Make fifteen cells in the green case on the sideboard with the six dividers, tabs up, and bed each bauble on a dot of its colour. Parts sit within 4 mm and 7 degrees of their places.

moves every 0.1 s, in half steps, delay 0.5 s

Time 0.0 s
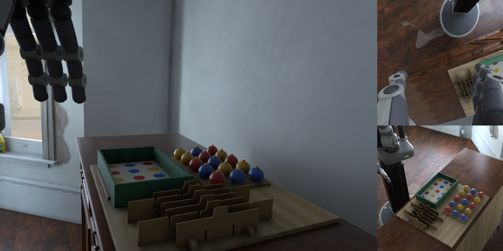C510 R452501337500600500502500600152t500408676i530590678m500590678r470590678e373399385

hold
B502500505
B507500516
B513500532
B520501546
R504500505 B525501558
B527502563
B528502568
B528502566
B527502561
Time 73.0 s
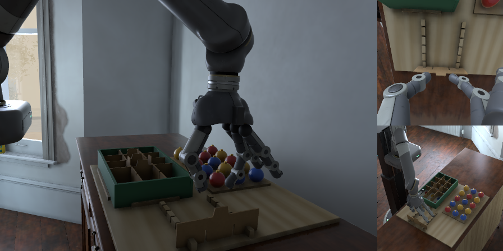C510 R521544379500600500591500541042t500466676i530625657m500531678r470624657e440422399

R501500502
hold
R503500501
hold
hold
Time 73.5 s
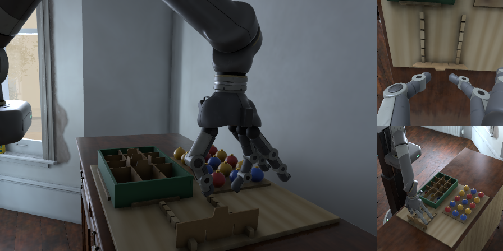C510 R522544377500600500591500541042t500466676i530625657m500531678r470624657e440423398

R498514501
R498528501
R499536498
R499534498
R498530501
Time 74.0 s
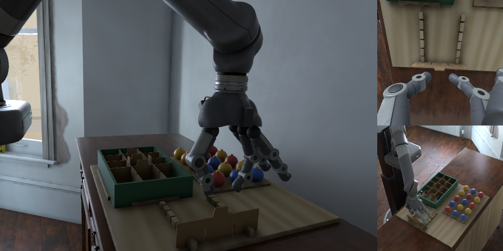C510 R522544377500600500591500541042t500466676i530625657m500531678r470624657e441423399

R498522501
R498516501
R500512500
hold
hold
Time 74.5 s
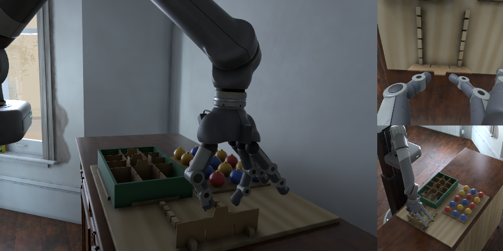C510 R522552377500600500591500541042t500466676i530625657m500531678r470624657e443426398

Rt500503500m500496500
Rt500504500m500495500
Rt500504500
Rt500504500m500495500
Rt500504500m500495500
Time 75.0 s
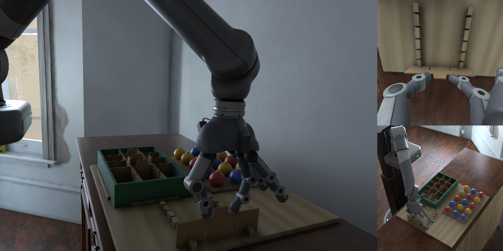C510 R522555377500600500591500541042t500466676i530625657m500531678r470624657e445428397

Rt500504500m500495500
Rt500504500m500495500
Rt500501500m500497499
Rt500504499i500496504m500493498r500496503
Rt500507498i500493506m500488496r500493506
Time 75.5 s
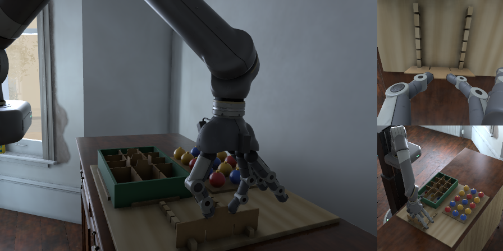C510 R522555377500600500591500541031t500471675i530625657m500525678r470624657e445427397

Rt500508497i500493506m500487495r500492506
R500490500t500509497i500492506m500487495r500492506
R500478500i500492506m500487496r500492506
R500462500i500492506r500492505
R498448501i500492505r500492505
R498434501i500492505r500492505
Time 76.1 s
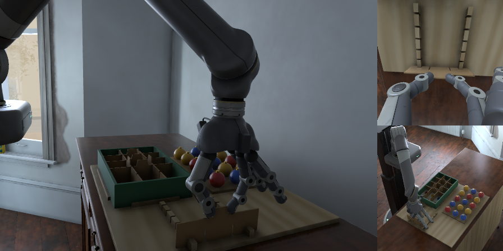C510 R522555377500600500591500541026t500473676i530620661m500522678r470620661e445427397

R498430501i500493504r500492505
R500440500i500493504r500492505
R502458499i500494503r500491504
R502478499
Ri500496502r500496502
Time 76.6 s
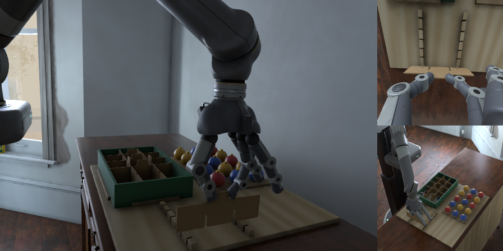C510 R522545377500600500591500541025t500474675i530608670m500522678r470607669e442424398

Ri500496502
hold
hold
hold
hold
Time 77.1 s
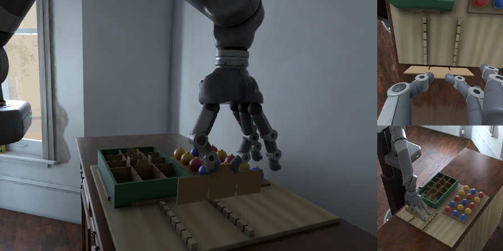C510 R522533377500600500591500541025t500474675i530599674m500522678r470595676e437419400

R497500499
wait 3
R487500516
R471500534501500497500
R457498553
R448498563501500497500
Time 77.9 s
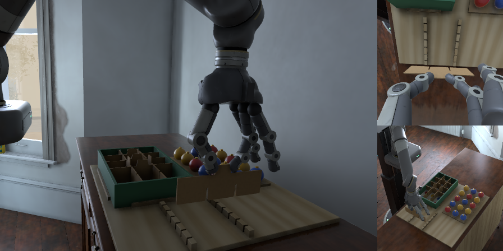C510 R522533377500600500591500541025t500474675i530596676m500522678r470595676e437419400

R441500571501500497500
R433500578503500497500
R430498582503500497500
R430498582501500497500
R432500581501500497500
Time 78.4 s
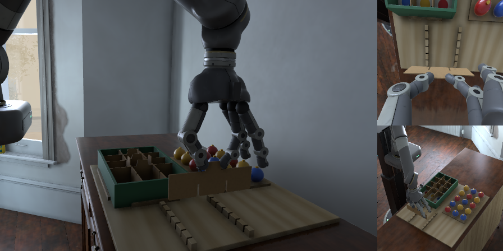C510 R516533383501600500591499541025t500474675i530596676m500522678r470595676e432414403

R434502580503500497500
R436502575503500497500
R440502569
R451506560502500499500
R463512546
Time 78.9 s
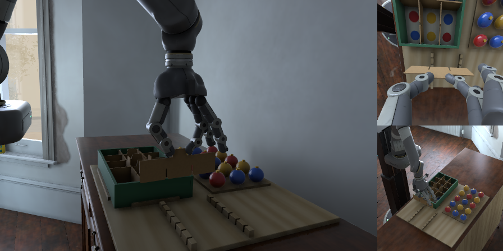C510 R496533407506600501591494541025t500474675i530596676m500522678r470595676e413402413

R477516527
R488516512
R496510506502498499500
hold
hold
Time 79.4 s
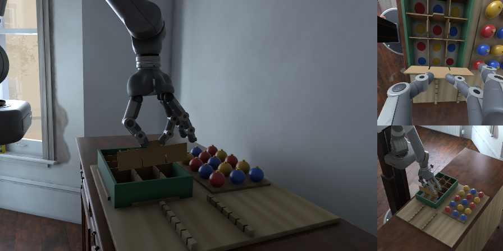C510 R480535426509600503591491541025t500474675i530596676m500522678r470595676e402398418

hold
hold
R502504499501502502500
R504506498
R504508498
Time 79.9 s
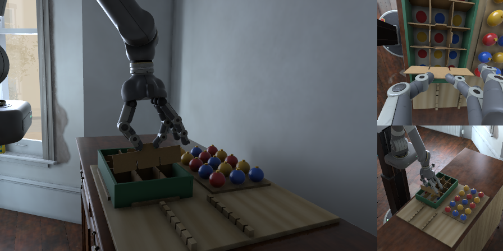C510 R478537429509600503590490542025t500474675i530596676m500522678r470595676e402398418

R500510500
R498512501
R500512500
R500510500
R495504498
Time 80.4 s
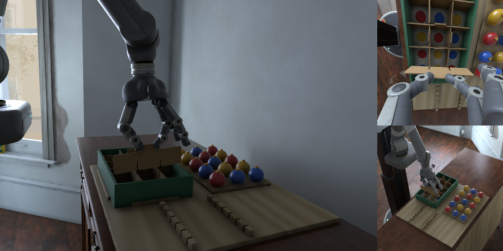C510 R478538429508600504591491541025t500474675i530596676m500522678r470595676e404399418

R493502499
R500504500497500503500
R507508501495500509500
R508510503495500513500
R507508501496500510500
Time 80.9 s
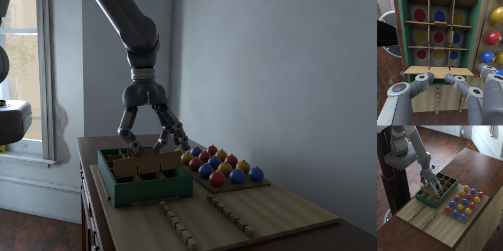C510 R478541429508600504591491541025t500474675i530596676m500522678r470595676e406399418

R503508501
R501508502
R501510502
R500512500
R500512500
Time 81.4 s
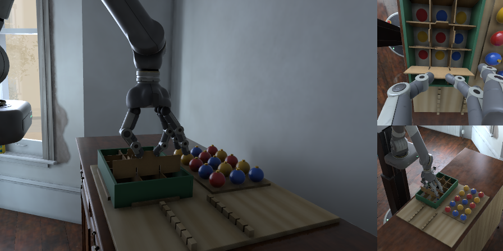C510 R478543429502600501591498541025t500474675i530596676m500522678r470595676e410401419

R500510500
R500510500
R500510500
R500510500
R500510500
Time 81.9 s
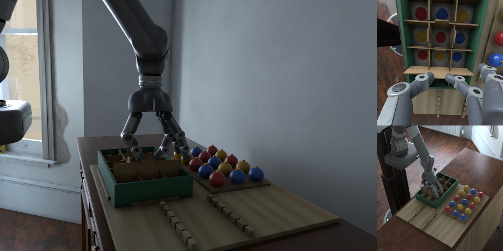C510 R479546430501600500591499541025t500474675i530596676m500522678r470595676e413402420

R500512500
R500512500
R500510500
R499510498
R497510499
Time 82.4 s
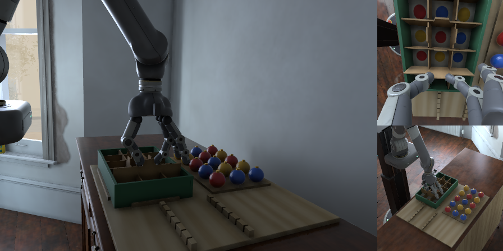C510 R479549430501600500591499541025t500474675i530596676m500522678r470595676e416403420

R500510500
R501510502
R500506500
hold
hold
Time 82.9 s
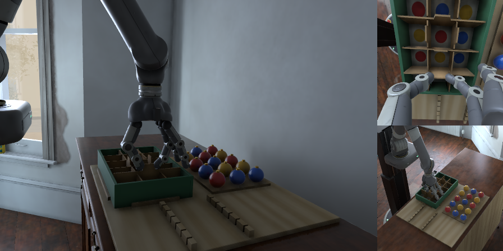C510 R479552429501600500591499541025t500474675i530596676m500522678r470595676e418405420

R500502500
Rt500507498i500499500m500489496
Rt500503500m500496499
Rt500499500i500501500m500501500
Rt500498500i500501500m500502500
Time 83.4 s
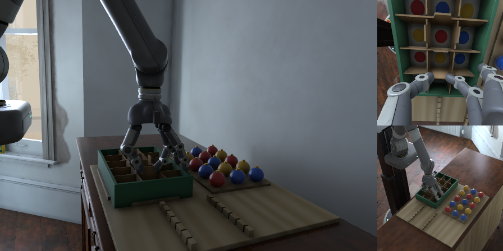C510 R479554429501600500591499541025t500474675i530596676m500522678r470595676e419405420

Rt500497500m500503500
Rt500496500m500504500
Rt500492500i500513493m500507500r500513493
R500500500t500491500i500520488r500517491
Rt500491501i500520487r500520487
Rt500496500i500515488r500516489
Rt500500501i500510492r500513490
R500498500t500501500i500507494r500508493
R500492500t500502500
R500484500t500503500r500503497
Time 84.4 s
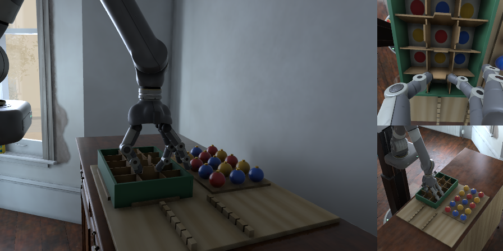C510 R479554430501600500591499541040t500467675i530607670m500530678r470605671e420405420

R500478500
R500470500r500505496
R500464500r500505496
R500466500
R500474500r500501499
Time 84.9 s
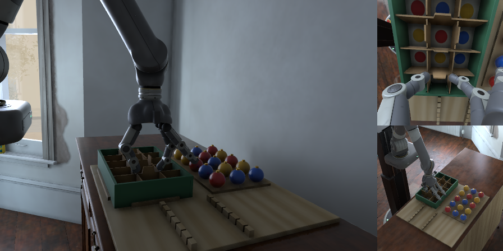C510 R479553429501600500591499541044t500464676i530624658m500531678r470620661e419405420

R502486499r500501499
hold
R500500500r500502498
hold
hold
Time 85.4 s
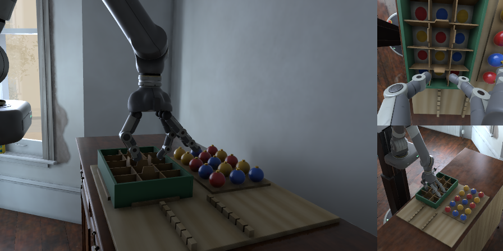C510 R479545430501600500591499541042t500466676i530624657m500531678r470624658e412402420

Rt500493503m500507502
Rt500476506m500525505
Rt500456504m500539503
Rt500452499m500549498
Rt500461494m500536495
Rt500478494m500521495
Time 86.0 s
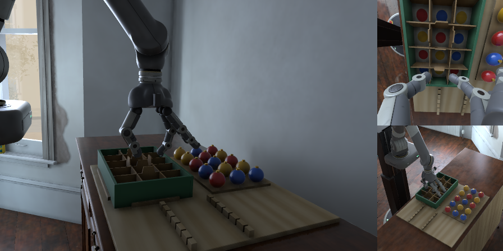C510 R479543430501600500591499541041t500466676i530624657m500531678r470623659e411402420

Rt500489496
Rm500503499
R501500502t500501499m500497500r500502498
R510502513502494499500t500510499m500488500
R522502526502488499500t500511499m500488500
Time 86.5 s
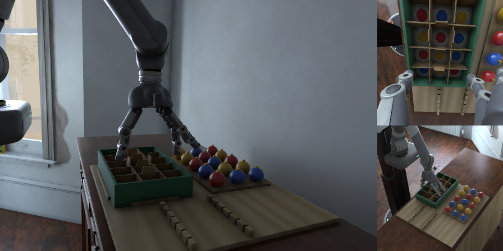C510 R479543430501600500591499541142t500418680i530624657m500583680r470623659e411402420

R527502532500484500500t500511499m500489499
R527502534500482500500t500508500m500489500e522510500
R528502536501482497500t500507500m500488500
R527502534501484497500t500506500m500488500
R526502537502484499500t500507500m500488500
